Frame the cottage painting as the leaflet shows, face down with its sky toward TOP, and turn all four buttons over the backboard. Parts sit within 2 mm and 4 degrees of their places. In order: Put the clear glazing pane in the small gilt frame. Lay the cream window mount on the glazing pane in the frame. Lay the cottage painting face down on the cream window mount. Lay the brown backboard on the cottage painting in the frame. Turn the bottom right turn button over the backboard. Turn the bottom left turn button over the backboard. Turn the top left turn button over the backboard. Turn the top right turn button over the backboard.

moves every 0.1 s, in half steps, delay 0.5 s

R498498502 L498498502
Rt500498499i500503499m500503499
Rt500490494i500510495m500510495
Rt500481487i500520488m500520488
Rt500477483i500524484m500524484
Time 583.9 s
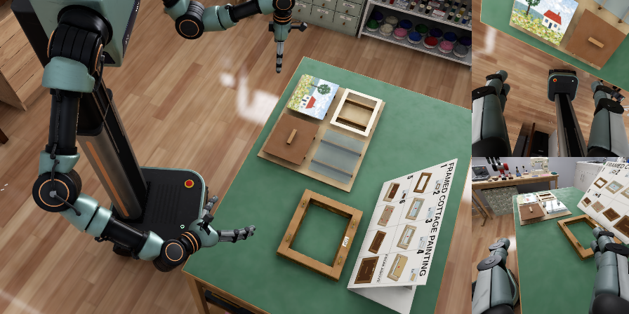C557 R489784385566537565571497430126t500425646i512574647m488574647e388720374 L530767534500600500493500400126t500575645i512426647m488426647e455735541

Rt500482485i500519486m500519486
hold
Rt500496496
Rt500499499
Rt500500501i500499500m500499500
R507488511496500500500t500509508i500494503m500494503 L502490502500500496500
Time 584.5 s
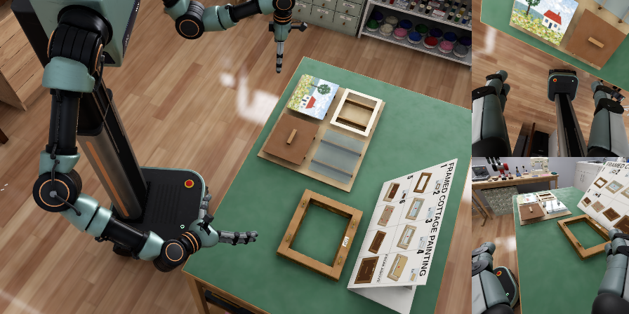C557 R489784385566537565571498430126t500404631i512595634m488595634e388720374 L530767534500600500492500400126t500575645i512426647m488426647e456735541

R522476524488498503500t500511509i500494503m500494503 L512478501499500488500
R538464537482498506500t500505504i500494503m500494503 L520464500496500480500
R549456547478498506500t500502501i500499501m500499501 L526452499496500476500
R556452555475496506500t500507505i500494504m500494504 L530448499495500474500
R562448558473496507500t500503502i500498501m500498501 L532450497495500474500
R564444560473496507500t500507504i500493504m500493504 L528456497498500478500
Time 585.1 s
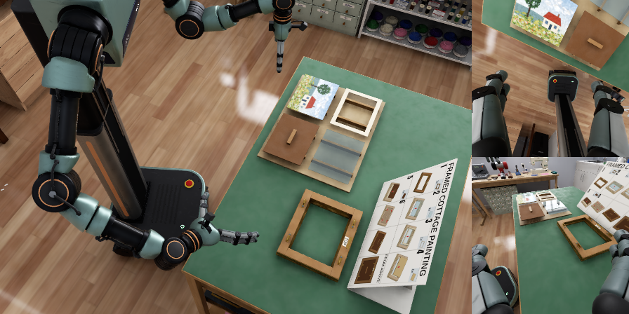C557 R491783387566538565571496430126t500403630i512595633m488595633e388719373 L531765533502600500492500400126t500575645i512426647m488426647e456735541

R564444560471496507500t500499500i500501500m500501500 L520464498498500482500
R564446558471498509500t500498499i500502499m500502499 L512476501499500488500
R564446558471498509500
R566446558471498509500
R564448556471498507500
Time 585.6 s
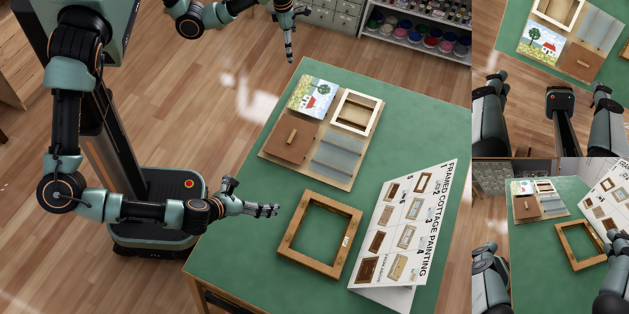C557 R506771399561556556574486434126t500410636i512589637m488589637e392718371 L540753532524597496492498400126t500575645i512426647m488426647e456735540

R560452554473498507500
R551456549475498507500
R540462542478498506500
R531470533482498506500
R520480520488498503500
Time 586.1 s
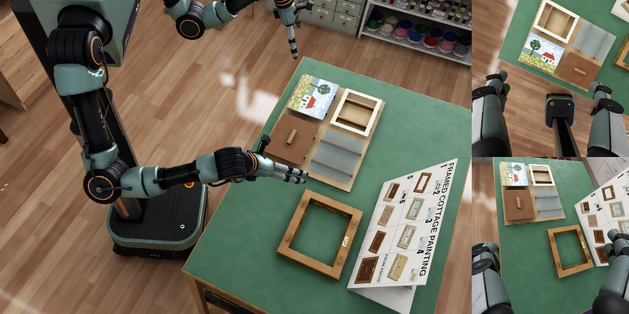C557 R524758414554573541577476441126t500409635i512590636m488590636e412733386 L542749532531595496492498400126t500575645i512426647m488426647e456734539

hold
hold
hold
hold
R498498502
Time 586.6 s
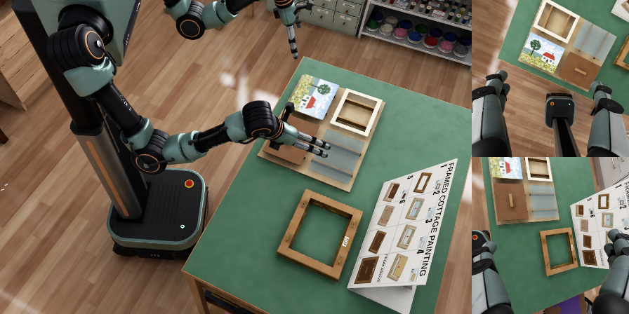C557 R537748425549583527580470448126t500409635i512590636m488590636e437738411 L542749532530595496492498400126t500575645i512426647m488426647e456734539

R496496504 L498496502
L496496502
hold
hold
hold
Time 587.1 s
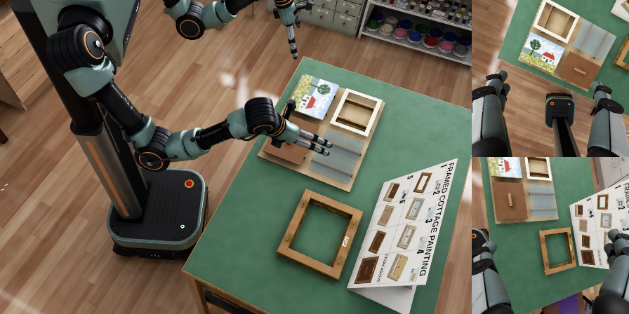C557 R537748425549583526580469449126t500409635i512590636m488590636e439737413 L542749532530595496492498400126t500575645i512426647m488426647e456734539

B501501500
B507505503
B518514507
B529523511
B538531514
B545536517
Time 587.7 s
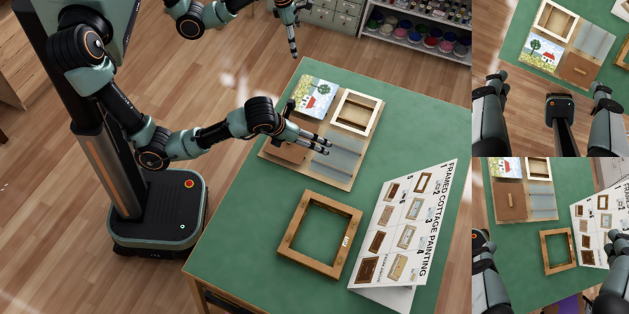C557 R537747425549583526580469449126t500409635i512590636m488590636e439737413 L542749532530595496492498400126t500575645i512426647m488426647e456734539

R505500508 L505504508498500500500 B547538518
B546536518
B542533517
B534527514
B524520510
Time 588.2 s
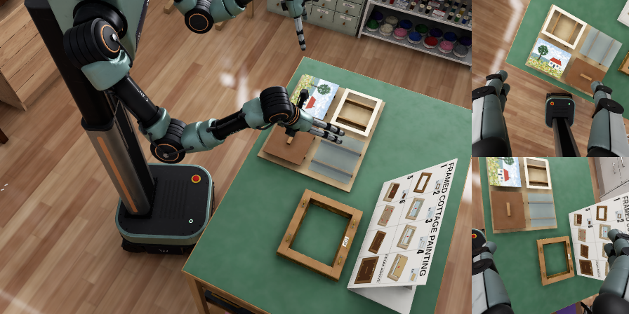C557 R550747437548583528582469451126t500409635i512590636m488590636e453737423 L552748544531595497495498400126t500575645i512426647m488426647e467734550

B514511505
L494494496
hold
hold
hold
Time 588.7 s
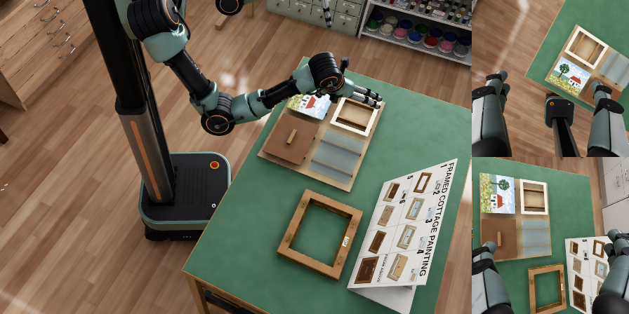C557 R579748466546583530585469457126t500409635i512590636m488590636e481738443 L574750572531595498501497400126t500575645i512426647m488426647e486735571

hold
hold
hold
hold
hold
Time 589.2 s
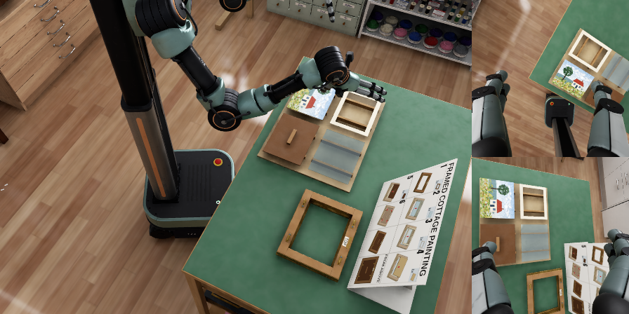C557 R581747468546583531585469457126t500409635i512590636m488590636e485738447 L575748575531595498502498400126t500575645i512426647m488426647e490735574

hold
R498500500 L498500500
R500508502e504508502 L500508502e504506502
R500516502e504518502 L500518502e504518502
R498526502e504530502 L498528502e502528500
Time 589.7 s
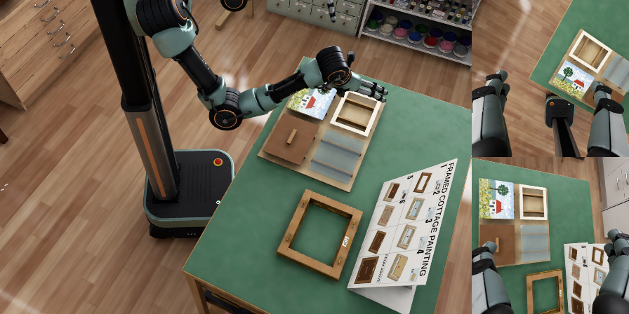C557 R582748469546583531585469457126t500409635i512590636m488590636e485737447 L577749576531595498502497400126t500575645i512426647m488426647e490734575

R498534500e502536502 L498534500e502536500
R496544500e500542502 L496542500e500542500
R496552500e498544502 L496550500e498544502
R498546502e500542502 L498548500e500542502
R498538502e504538502 L498538502e502538502
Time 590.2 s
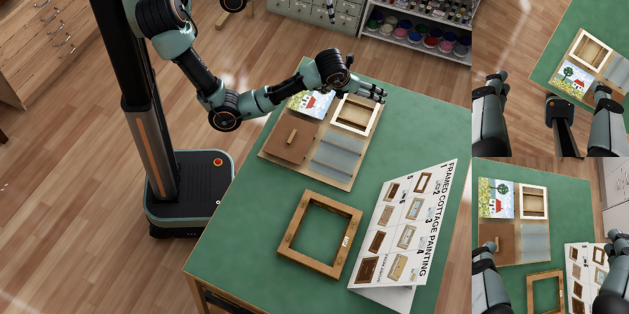C557 R582750469546583531585469457126t500409635i512590636m488590636e485739447 L576751576531595498502498400126t500575645i512426647m488426647e490736575

R498538500e502540502 L498538502e502538500
R496540500e502540502 L498540502e502540500
R496540500e502540502 L498540500e502540500
R498538500e504540502 L496538500e502540500
R498536500e504540502 L496536500e504540500
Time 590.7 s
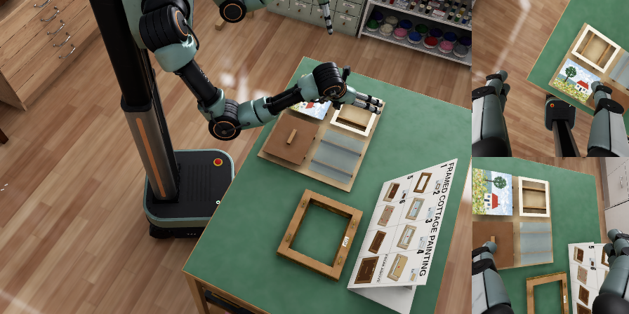C557 R582762469546583531585469457126t500409635i512590636m488590636e485751447 L576763576531595498502498400126t500575645i512426647m488426647e489747575

R498538502e504540502 L498538500e504540500
R498542502e502542502 L498542500e502540500
R498540500e502540502 L498540502e502540502
R496540500e502540500 L498540502e502540502
R496536500e504540502 L498536500e504538500
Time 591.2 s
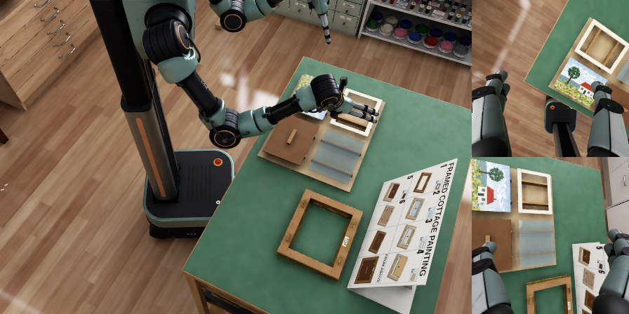C557 R582773469546583531585469457126t500409635i512590636m488590636e485762447 L576774576531595498502498400126t500575645i512426647m488426647e489759575

R498536500e504540502 L498536500e504538500
R498538500e504540502 L498538500e502540500
R498540502e502540502 L498540502e502540502
R498538502e504540502 L498538500e502540502
R498540500e504540502 L498540500e502540500
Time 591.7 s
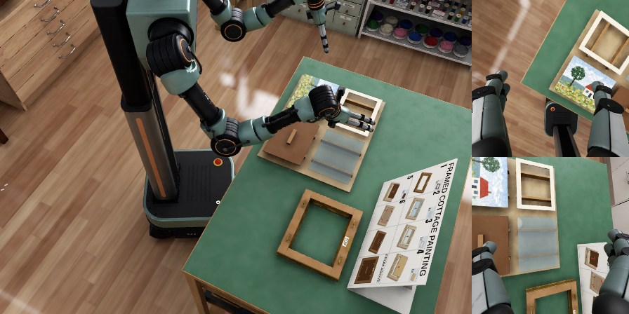C557 R582784469546583531585469457126t500409635i512590636m488590636e485773447 L576786576531595498502498400126t500575645i512426647m488426647e489770575

R498538500e502540500 L498538500e502540500
R498538500e502540502 L498540500e502540502
R498536500e504540502 L498536502e502540502
R498528500e506538500 L498530502e506538502
R498520502e508530500 L498520500e506528500
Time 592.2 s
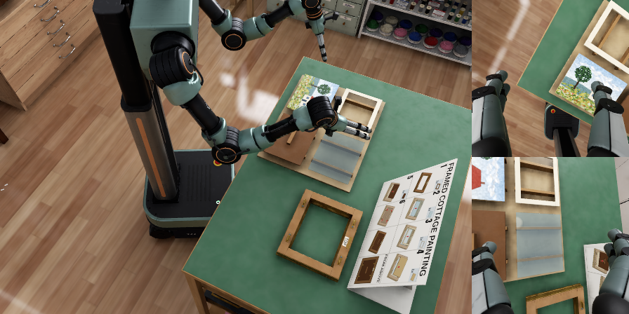C557 R582795469546583531585469457126t500409635i512590636m488590636e485784447 L576797576531595498502498400126t500575645i512426647m488426647e489781575

R498508502e506514502 L498508500e504514500
hold
hold
hold
R498500500
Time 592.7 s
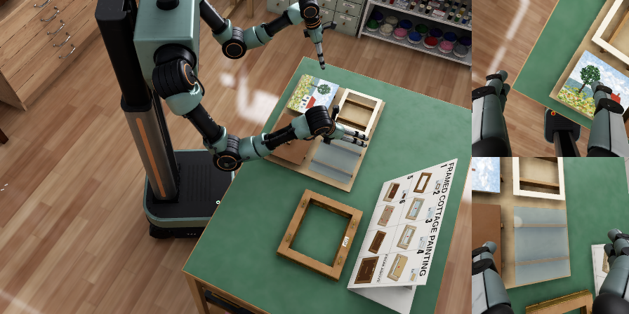C557 R582806469546583531585469457126t500409635i512590636m488590636e485795447 L576807576531595498502498400126t500575645i512426647m488426647e490792575

hold
R500508498502500504500
R500522498504500510500
R502536496508500516500
R506544492510500520500
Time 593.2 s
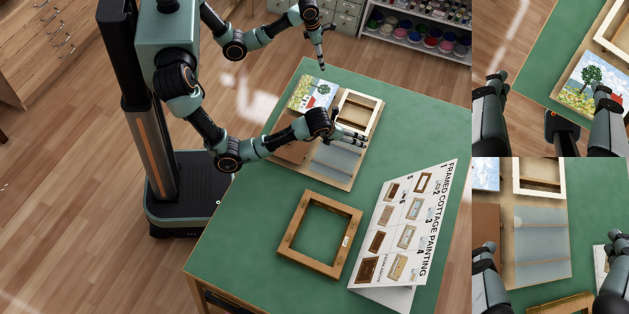C557 R582807469546583531585469457126t500409635i512590636m488590636e485797447 L576808576531595498502498400126t500575645i512426647m488426647e490794575

R506552492512500522500
R506558492512500524500
R504556494508500520500
R502552496506500516500
R500544500502500510500
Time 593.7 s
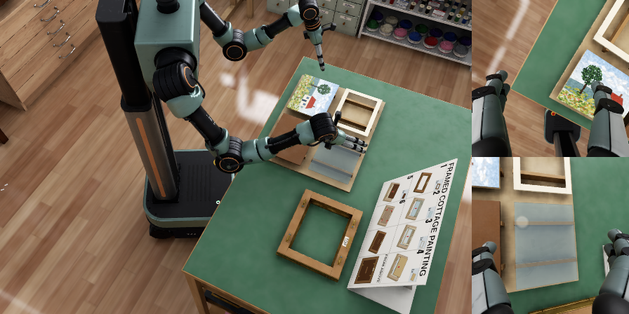C557 R582813468538586535587479456126t500409635i512590636m488590636e487796446 L576808576531595498502498400126t500575645i512426647m488426647e490794575

R498532500
R496520502
R498508500500500500500
hold
R498496500
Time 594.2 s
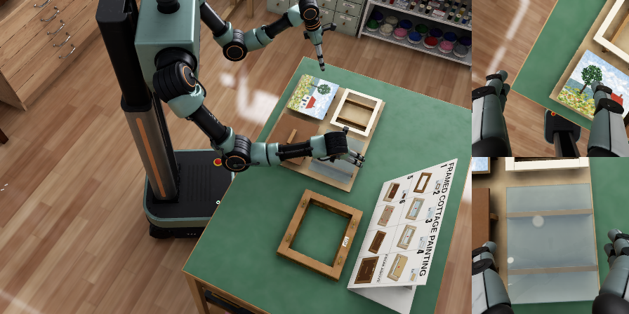C557 R584828467522588542590499455126t500409635i512590636m488590636e492792445 L577808576531595498502498400126t500575645i512426647m488426647e490794575

hold
hold
Rt500504503i500496503m500496503
hold
Rt500504503i500496503m500496503
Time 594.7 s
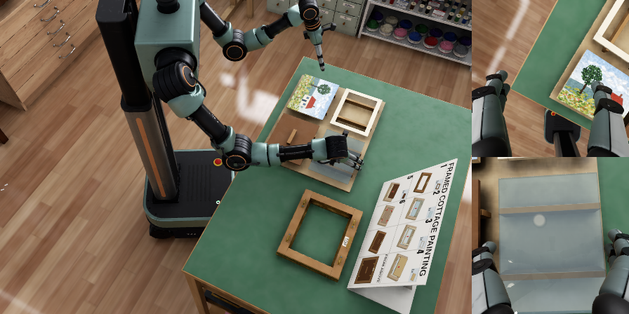C557 R584832467521588542590500456126t500409635i512590636m488590636e493792446 L576808576531595498502498400126t500575645i512426647m488426647e490794575

Rt500504503i500496503m500496503
Rt500504503i500496503m500495503
Rt500504503i500495503m500501500
Rt500499500i500495503
Rt500501500i500499500m500499500
Rt500505502i500498501m500495502
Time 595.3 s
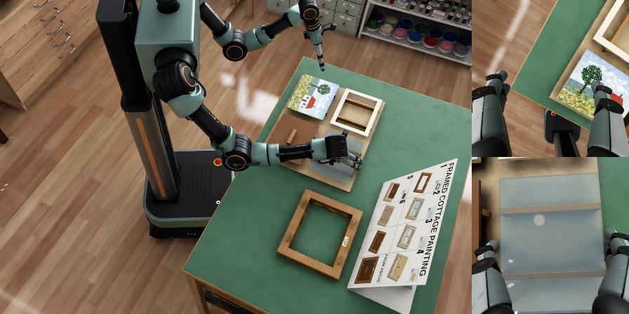C557 R584832467521588542590500456126t500413638i512586639m488587639e492793446 L576808576531595498502498400126t500575645i512426647m488426647e490794575

Rt500509504i500496502m500493503
Ri500494503m500494503
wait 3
R500496500
R498484500500500498500
R498468500500500494500
R496448498500500490500
R494438488500500486500
R484444462496500482500
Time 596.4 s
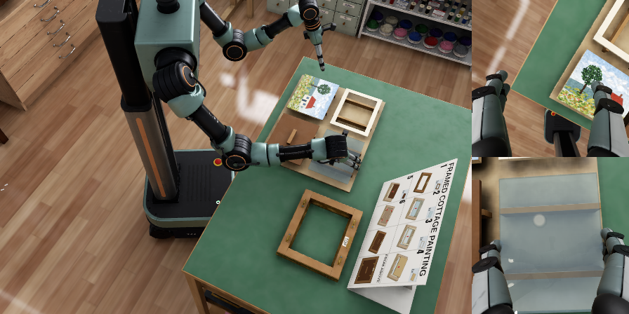C557 R584832467521588542590500456126t500417641i512582642m488584640e492793446 L576808576531595498502498400126t500575645i512426647m488426647e490794575

R476454432492500480500
R470466412492502478500
R470476406492502478500
R468480402490500478500
R466478400490500480500
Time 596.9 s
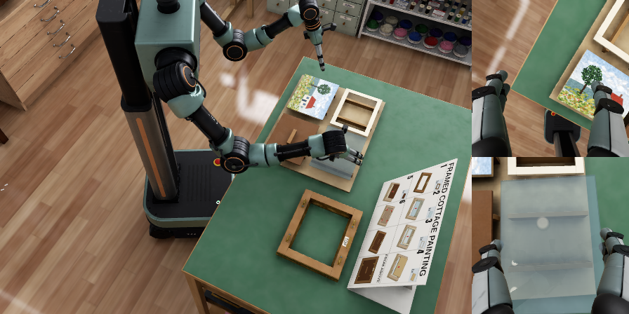C557 R583822466527587542589494455126t500417641i512582642m488584640e491793443 L576808576531595498502498400126t500575645i512426647m488426647e490794575

R466484402492500488500
R470494404494500498500
R472504400498500510500
R472510402500500520500
R472514402500502524500
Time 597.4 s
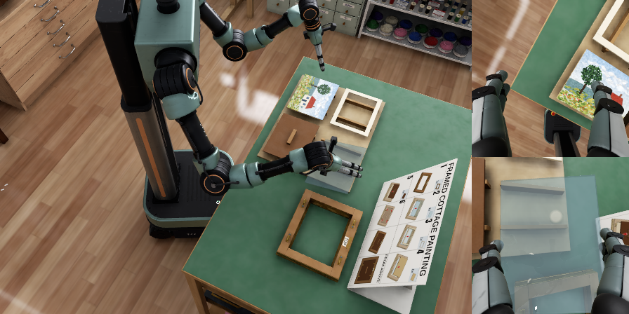C557 R577814443544583534585472456126t500417641i512582642m488584640e475789419 L576808576531595498502498400126t500575645i512426647m488426647e490794575

R472516402502502524500
R472516410502500524500
R476518422500500522500
R484528452502500520500
R492540478504500516500
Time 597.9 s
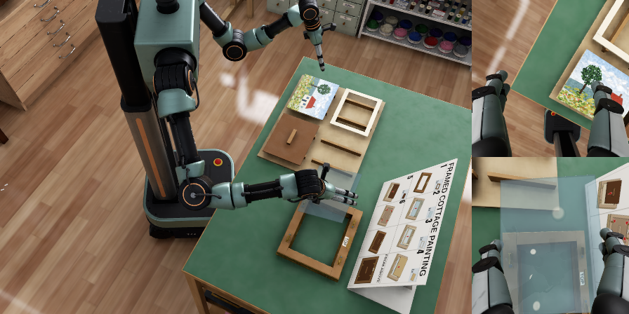C557 R568814416542585531586473457126t500417641i512582642m488584640e464773399 L576808576531595498502498400126t500575645i512426647m488426647e490794575

R498536494504500512500
R498526500502500508500
R496512502502500504500
hold
R498496502
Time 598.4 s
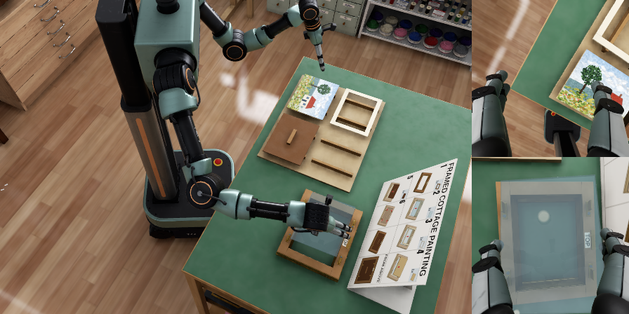C557 R562820394524591533590492456126t500417641i512582642m488584640e472770400 L576808576531595499502498400126t500575645i512426647m488426647e490794575

R498496502498502500500
hold
hold
hold
hold
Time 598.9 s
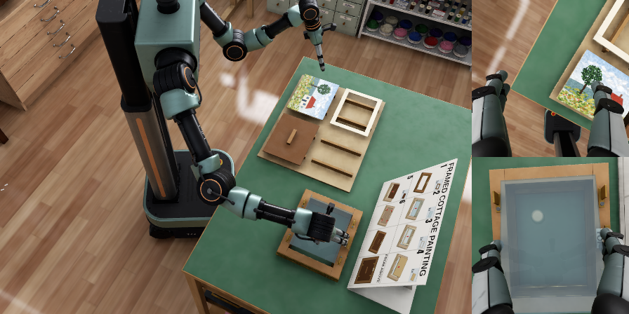C557 R561827393518591537590500456126t500417641i512582642m488584640e478772404 L576808576531595499502498400126t500575645i512426647m488426647e490794575

hold
R498496504
hold
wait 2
R498496498498498498500
R498498494498498496500
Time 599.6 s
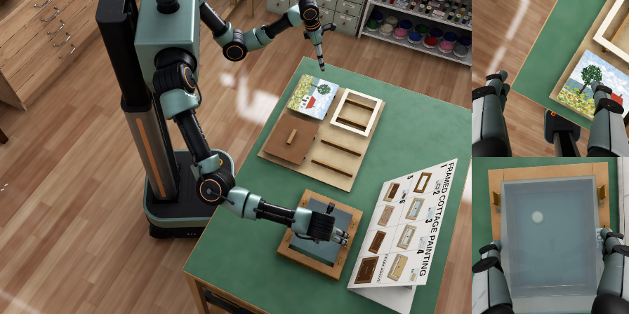C557 R561827393518592536590500456126t500417641i512582642m488584640e477773404 L576808576531595498502498400126t500575645i512426647m488426647e490794575

R498498492498500494500
R496498494496500496500
R498498498492500500500
R498498502492500502500
R494498506494500502500
R490498508496500502500
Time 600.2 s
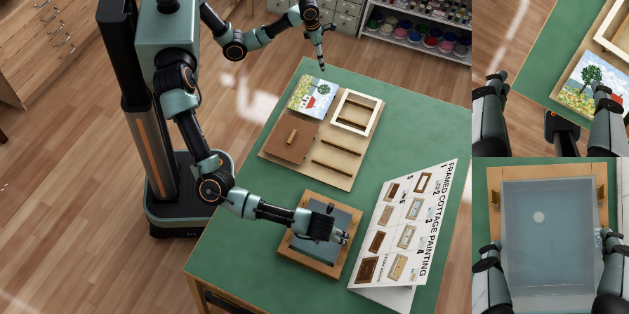C557 R562827392519592535590497457126t500417641i512582642m488584640e477773403 L576808576531595498502498400126t500575645i512426647m488426647e490794575

R492498506496500504500
R498498506494500508500
R504498512488502512500
R508496516482502514500
R506494516486500510500
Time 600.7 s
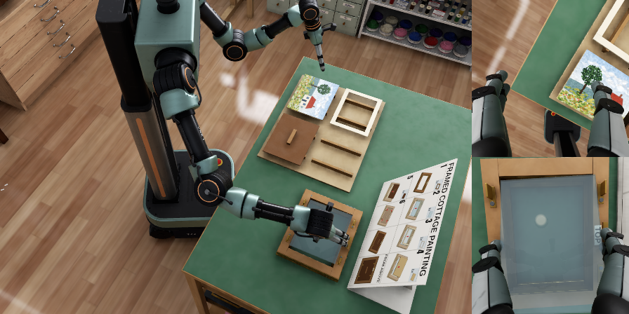C557 R561828392519593530590496457126t500417641i512582642m488584640e476773403 L577808576531595498502498400126t500575645i512426647m488426647e490794575

R504496512
R500496508
hold
hold
hold
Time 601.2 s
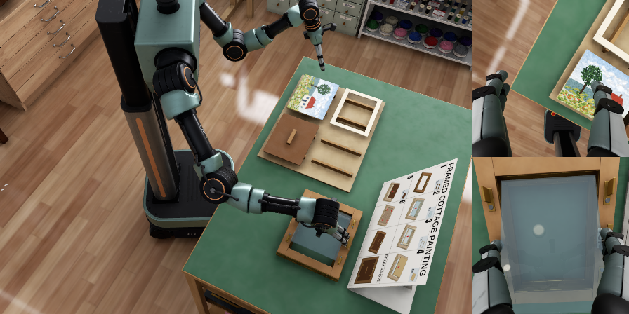C557 R562828394511597521590500456126t500417641i512582642m488584640e479775407 L577808576531595499502498400126t500575645i512426647m488426647e490794575

hold
Rt500505503i500496502m500497502
Rt500502501i500499501m500499501
Rt500499499i500501499m500500499
Rt500498498i500502498m500502498
Rt500497497i500503497m500503497
R498498502t500494496i500507495m500505496
Rm500503499
Rt500496498m500502500
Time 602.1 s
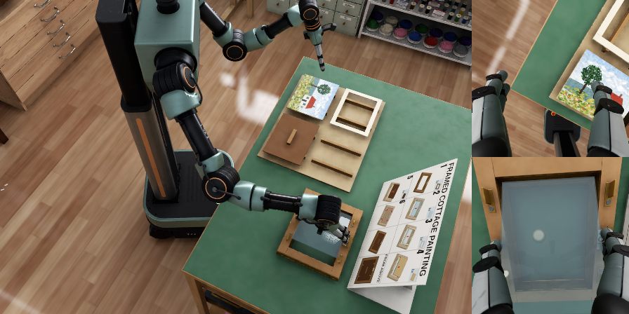C557 R562828395510598520590500456126t500417641i512583642m488585640e481776408 L576808576531595498502498400126t500575645i512426647m488426647e490794575

hold
Rt500499499
R498492502
R498476502
R496454500500500498500
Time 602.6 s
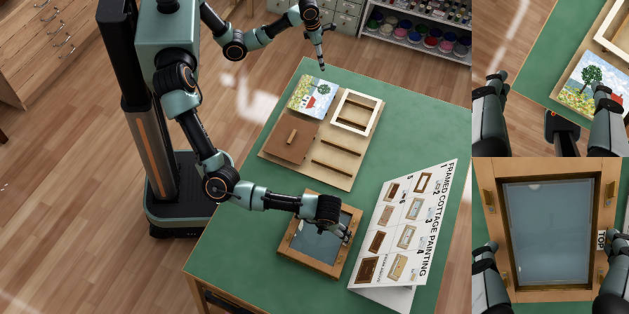C557 R562828395510598520590500456126t500411636i512589637m488590636e481776408 L576808576531595499502498400126t500575645i512426647m488426647e490794575

R490436494500500490500m500500499
R484428490500502484500
R484438492502502484500
R488454496502500488500
R494476500
hold
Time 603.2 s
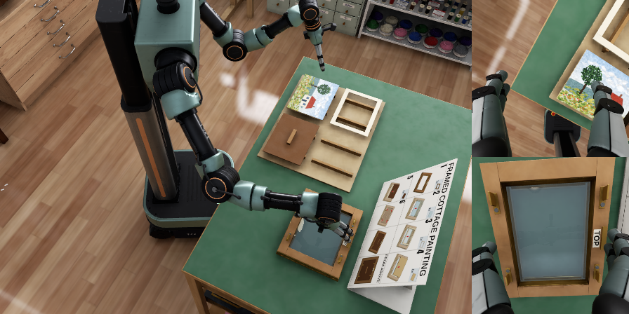C557 R563823395510598520590499456126t500409635i512590636m488590637e480774407 L577808576531595498502498400126t500575645i512426647m488426647e490794575

hold
hold
hold
hold
hold
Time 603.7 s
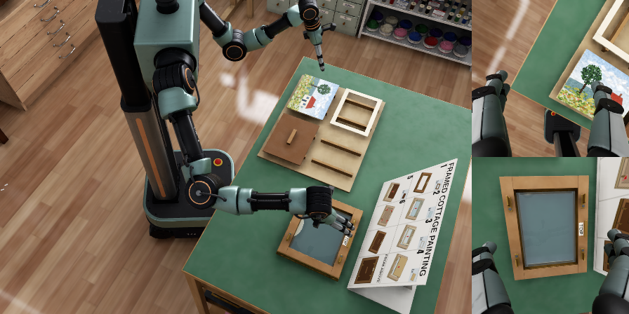C557 R560810393521596520589489456126t500409635i512590636m488590636e471767397 L576808576531595498502498400126t500575645i512426647m488426647e490794575

hold
R506496526502500498500
R516496554504500498500
R526496578504500498500
R532496590504500496500
R534498598504498496500
R536498602506498498500
